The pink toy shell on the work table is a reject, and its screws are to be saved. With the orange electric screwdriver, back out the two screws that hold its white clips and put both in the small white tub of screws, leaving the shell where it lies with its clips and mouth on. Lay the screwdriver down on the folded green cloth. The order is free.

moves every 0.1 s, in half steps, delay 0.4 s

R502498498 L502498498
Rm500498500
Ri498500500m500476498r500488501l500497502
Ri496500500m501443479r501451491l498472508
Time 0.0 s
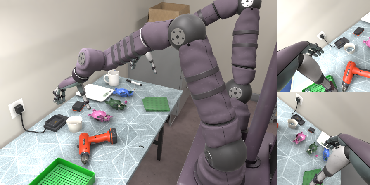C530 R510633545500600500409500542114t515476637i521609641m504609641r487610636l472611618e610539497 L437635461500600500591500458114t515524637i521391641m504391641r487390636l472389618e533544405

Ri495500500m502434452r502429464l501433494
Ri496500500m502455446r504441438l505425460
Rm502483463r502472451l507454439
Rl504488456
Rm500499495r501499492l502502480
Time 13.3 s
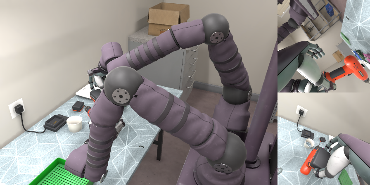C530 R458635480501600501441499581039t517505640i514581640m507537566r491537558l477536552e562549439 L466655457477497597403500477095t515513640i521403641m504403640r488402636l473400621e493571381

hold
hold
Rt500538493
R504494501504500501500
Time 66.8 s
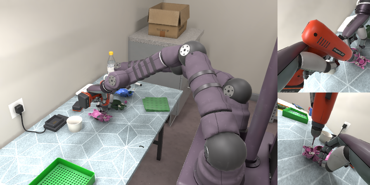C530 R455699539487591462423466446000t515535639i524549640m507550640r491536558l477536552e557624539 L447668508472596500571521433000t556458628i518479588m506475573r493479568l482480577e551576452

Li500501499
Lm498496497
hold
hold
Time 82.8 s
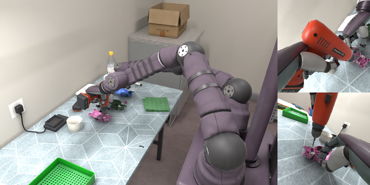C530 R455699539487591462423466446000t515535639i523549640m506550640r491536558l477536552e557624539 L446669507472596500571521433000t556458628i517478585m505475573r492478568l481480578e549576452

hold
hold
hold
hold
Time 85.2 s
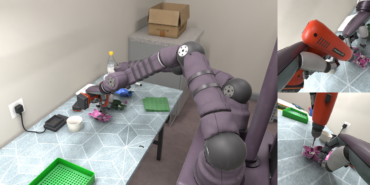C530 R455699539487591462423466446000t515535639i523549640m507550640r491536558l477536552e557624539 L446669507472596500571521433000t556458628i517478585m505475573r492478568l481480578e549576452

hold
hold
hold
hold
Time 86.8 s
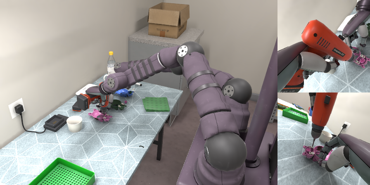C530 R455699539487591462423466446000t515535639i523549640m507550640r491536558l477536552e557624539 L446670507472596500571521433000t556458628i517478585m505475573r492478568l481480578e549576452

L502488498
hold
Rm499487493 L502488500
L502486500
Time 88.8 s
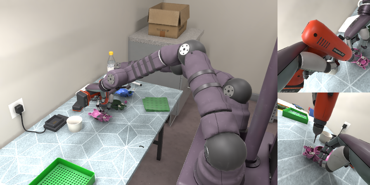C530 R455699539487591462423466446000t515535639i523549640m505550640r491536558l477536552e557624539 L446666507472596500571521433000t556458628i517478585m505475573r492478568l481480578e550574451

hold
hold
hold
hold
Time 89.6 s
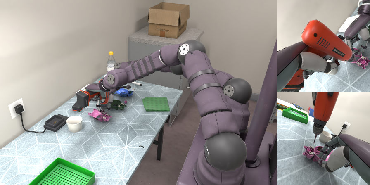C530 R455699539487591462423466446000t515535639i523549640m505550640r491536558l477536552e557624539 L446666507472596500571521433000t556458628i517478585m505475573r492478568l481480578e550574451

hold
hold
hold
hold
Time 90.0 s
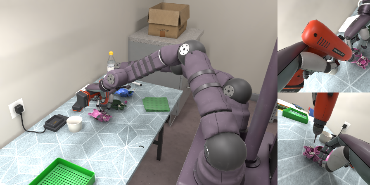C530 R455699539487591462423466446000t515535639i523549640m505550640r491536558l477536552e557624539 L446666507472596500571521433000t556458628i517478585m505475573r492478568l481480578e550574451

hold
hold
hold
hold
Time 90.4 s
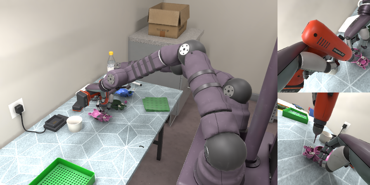C530 R455699539487591462423466446000t515535639i523549640m505550640r491536558l477536552e557624539 L446666507472596500571521433000t556458628i517478585m505475573r492478568l481480578e550574451

Rt502524490
hold
hold
hold
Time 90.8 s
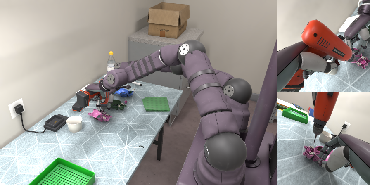C530 R455699539487591462423466446000t515535639i523549640m505550640r491536558l477536552e557624539 L446666507472596500571521433000t556458628i517478585m505475573r492478568l481480578e550574451

hold
hold
hold
hold
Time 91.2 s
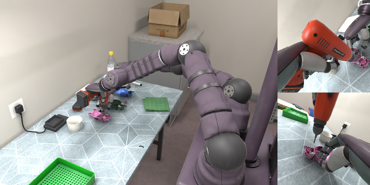C530 R455699539487591462423466446000t514535639i523549640m505550640r491536558l477536552e557624539 L446666507472596500571521433000t556458628i517478585m505475573r492478568l481480578e550574451

hold
hold
hold
hold
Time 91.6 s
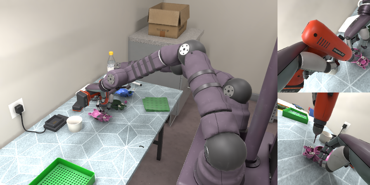C530 R455699539487591462423466446000t514535639i523549640m505550640r491536558l477536552e557624539 L446666507472596500571521433000t556458628i517478585m505475573r492478568l481480578e550574451

hold
hold
hold
hold
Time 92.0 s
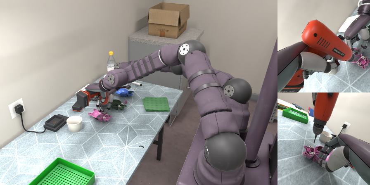C530 R455699539487591462423466446000t514535639i523549640m505550640r491536558l477536552e557624539 L446666507472596500571521433000t556458628i517478585m505475573r492478568l481480578e550574451

hold
hold
Li500499507m501496496r500497496
Li501497509
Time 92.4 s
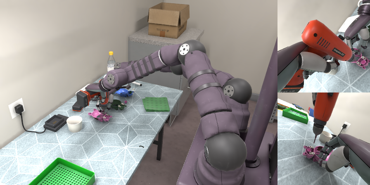C530 R455699539487591462423466446000t514535639i523549640m505550640r491536558l477536552e557624539 L446666507472596500571521433000t556458628i517478585m505475573r492478568l481480578e550574451

Rt501524490i498490495 Li501495511m501496496
Li501496510m500496497
Li500499506
Li499503502m498496497
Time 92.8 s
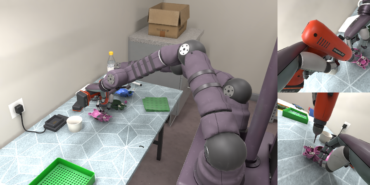C530 R455699539487591462423466446000t514535639i523549640m505550640r491536558l477536552e557624539 L446666507472596500571521433000t556458628i517478587m505475573r492478568l481480578e550574451

hold
hold
hold
L502498498
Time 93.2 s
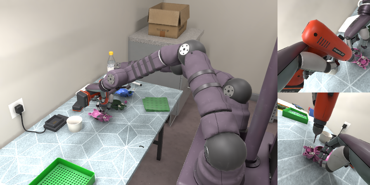C530 R455699539487591462423466446000t514535639i523549640m505550640r491536558l477536552e557624539 L446666507472596500571521433000t556458628i519473600m507475573r493479568l481480577e550574451

L500504498
L500512498
L500514498
hold
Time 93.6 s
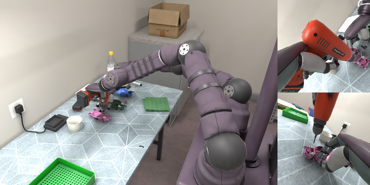C530 R455699539487591462423466446000t514535639i523549640m505550640r491536558l477536552e558624539 L446666507472596500571521433000t556458629i517477600m506475573r493479568l481480577e550574451

hold
hold
L502494498
hold
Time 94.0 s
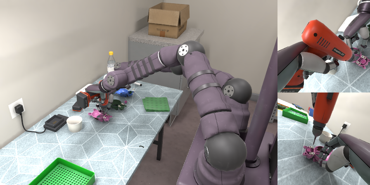C530 R455699539487591462423466446000t514535639i523549640m505550640r491536558l477536552e558624539 L446668507472596500571520433000t556458629i517477600m506475573r493479568l481480577e550576451

hold
L502494500
hold
L502496500
hold
L502498498
hold
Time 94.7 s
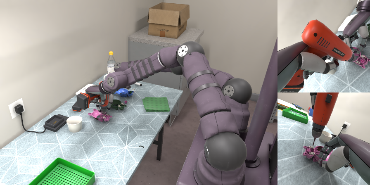C530 R455699539487591462423466446000t514535639i523549640m505550640r491536558l477536552e558624539 L446669507472596500571521433000t556458629i517477600m506475573r493479568l481480577e549576452

hold
hold
hold
hold
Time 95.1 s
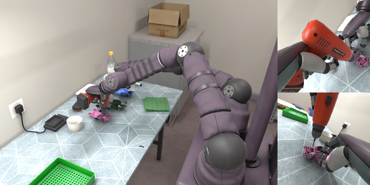C530 R455699539487591462423466446000t514535639i523549640m505550640r491536558l477536552e558624539 L446669508472596500571521433000t556458629i517477600m506475573r493479568l481480577e549577452

L502494498
hold
hold
L501496496
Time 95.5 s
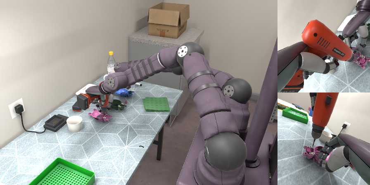C530 R455699539487591462423466446000t514535639i523549640m505550640r491536558l477536552e558624539 L446670508472596500571521433000t556458629i517477600m506475573r493479568l481480577e549577452

hold
L501498496
hold
hold
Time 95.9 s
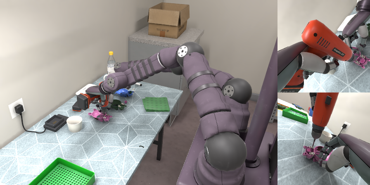C530 R455699539487591462423466446000t514535639i523549640m505550640r491536558l477536552e558624539 L446670508472596500571521433000t556458629i517477600m506475573r493479568l481480577e549577452

hold
hold
hold
hold
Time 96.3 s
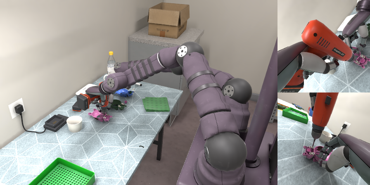C530 R455699539487591462423466446000t514535639i523549640m505550640r491536558l477536552e558624539 L446670507472596500571521433000t556458629i517477600m506475573r493479568l481480577e549577452

L502490498
L502486498
hold
hold
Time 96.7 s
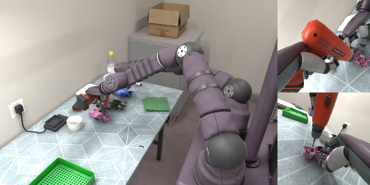C530 R455699539487591462423466446000t514535639i523549640m505550640r491536558l477536552e557624539 L446670507473596501571521433000t556458629i517477600m505475573r493479568l481480577e549576452

hold
hold
hold
Rt502525490i497489495 Li500501493m500496497
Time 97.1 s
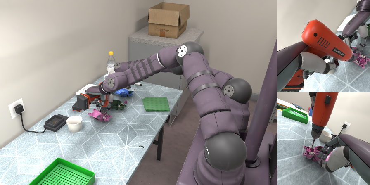C530 R455699539487591462423466446000t514535639i523549640m505550640r491536558l477536552e557624539 L446670507473596500571520433000t556458629i517477600m506475573r493479568l481480577e549576452

Li500504490r499496497
Li500504489r498496497
Li500504489
Li500504488
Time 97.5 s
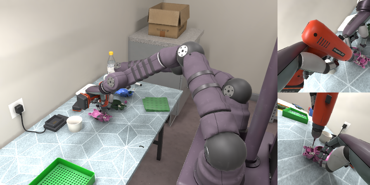C530 R455699539487591462423466446000t514535639i523549640m505550640r491536558l477536552e558624539 L446669507472596500571520433000t556458629i517477600m506475573r493479568l481480577e549576452

Lt517491489i499503488m499496497
Lt518490488i499503488r499496498
hold
hold
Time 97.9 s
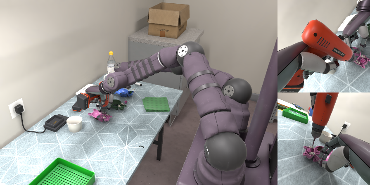C530 R455699539487591462423466446000t514535639i522548640m505550640r491536558l477536552e558624539 L446669507472596500571521433000t556459628i518479590m506475573r492479568l481480577e549576452

hold
hold
hold
L502492498
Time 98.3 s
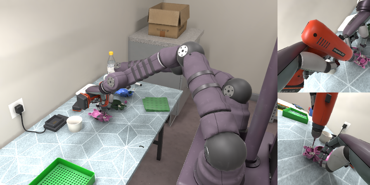C530 R455699539487591462423466446000t514535639i522548640m505550640r491536558l477536552e557624539 L446669507472596500571521433000t557459628i517480581m506475573r492479568l481480578e549576452

hold
hold
hold
hold
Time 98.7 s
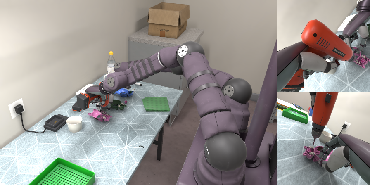C530 R455699539487591462423466446000t514535639i522548640m505550640r491536558l477536552e557624539 L446669507472596500571521433000t557459628i517480580m506476573r492479568l481480578e549576452

hold
hold
hold
hold
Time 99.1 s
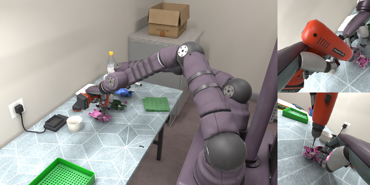C530 R455699539487591462423466446000t514535639i522548640m505550640r491536558l477536552e557624539 L446669507472596500571521433000t557459628i517480580m506476573r492479568l481480578e549576452

hold
hold
hold
hold
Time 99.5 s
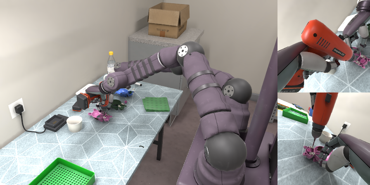C530 R455699539487591462423466446000t514535639i522548640m505550640r491536558l477536552e557624539 L446669507472596500571521433000t557459628i517480580m506476573r492479568l481480578e549576452

hold
hold
hold
hold
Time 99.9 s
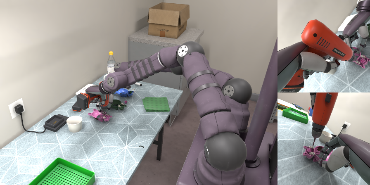C530 R455699539487591462423466446000t514535639i522548640m505550640r491536558l477536552e557624539 L446669507472596500571521433000t557459628i517480580m506476573r492479568l481480578e549576452

hold
hold
hold
hold
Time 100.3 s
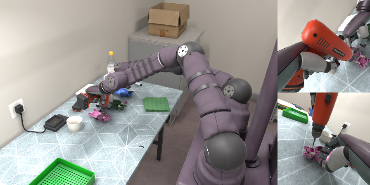C530 R455699539487591462423466446000t514535639i522548640m505550640r491536558l477536552e557624539 L446669507472596500571521433000t557459628i517480580m506476573r492479568l481480578e549576452

hold
hold
hold
hold
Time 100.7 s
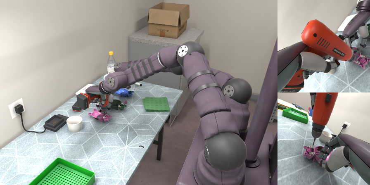C530 R455699539487591462423466446000t514535639i522548640m505550640r491536558l477536552e557624539 L446669507472596500571521433000t557459628i517480580m506476573r492479568l481480578e549576452

hold
hold
hold
hold
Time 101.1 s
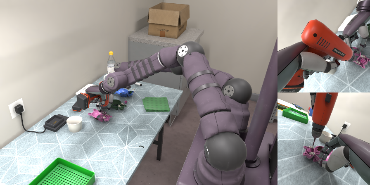C530 R455699539487591462423466446000t514535639i522548640m505550640r491536558l477536552e557624539 L446669507472596500571521433000t557459628i517480580m506476573r492479568l481480578e549576452

hold
L500494498
hold
hold
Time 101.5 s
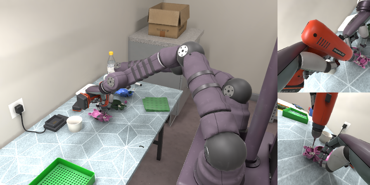C530 R455699539487591462423466446000t514535639i522548640m505550640r491536558l477536552e557624539 L446669507472596500571521433000t557459628i517480580m506476573r492479568l481480578e549576452

hold
hold
hold
hold
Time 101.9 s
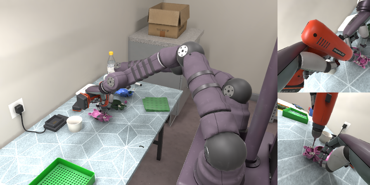C530 R455699539487591462423466446000t514535639i522548640m505550640r491536558l477536552e557624539 L446669507472596500571521433000t557459628i517480580m506476573r492479568l481480578e549576452

hold
hold
hold
hold
